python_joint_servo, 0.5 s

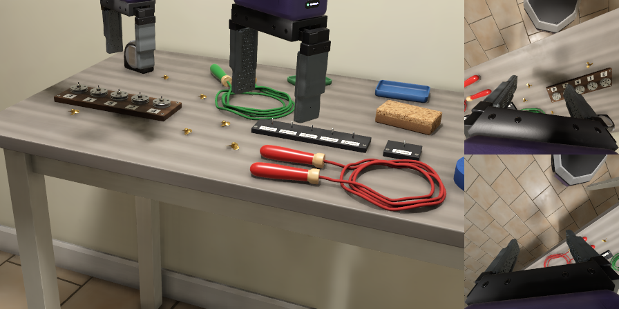R joints 170 -8 -40 104 39 -88 -17, 391 -441 1026, 0 0 -100, 0 100 0, 94. L joints 126 14 73 91 94 101 -142, 448 -14 958, 0 0 -100, 0 100 0, 94. Torso joints 606. Base. Camera -40 -914 1262, 56 70 -44, 79 -61 2
right.servo_j([2.960, -0.144, -0.694, 1.815, 0.682, -1.527, -0.296])
right.gripper.move(0.094)
left.servo_j([2.203, 0.247, 1.275, 1.581, 1.635, 1.768, -2.479])
left.gripper.move(0.094)
torso.move(0.606)
base.move(0.000, 0.000, 0.000)

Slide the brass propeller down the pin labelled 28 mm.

right.servo_j([2.959, -0.143, -0.694, 1.814, 0.682, -1.527, -0.297])
left.servo_j([2.203, 0.245, 1.275, 1.580, 1.635, 1.768, -2.480])
base.move(0.015, 0.000, -0.053)
